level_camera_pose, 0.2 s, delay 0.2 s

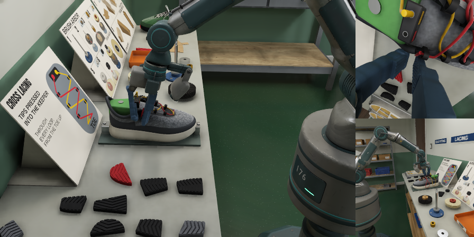R -90 558 857, -24 96 -14, 97 25 7, 12. Base. Camera 1502, 1 54 84, 100 -2 0
R477639464476596486597525507012 B500500500

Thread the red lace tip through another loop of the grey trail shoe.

R477639464476596486597525507000
